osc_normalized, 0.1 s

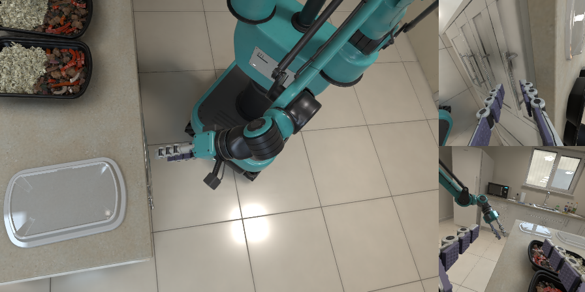R 474 -335 300, 58 81 -7, 81 -58 -1, 116. L 643 -44 95, 37 -62 -70, 50 -50 71, 33. Camera 832 99 800, -38 -8 -92, -57 80 17

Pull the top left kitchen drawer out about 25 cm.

[0.000, 0.000, 0.000, 0.000, 0.000, 0.000, -1.00, 0.033, -0.050, -0.063, 0.000, 0.000, 0.000, 0.43]
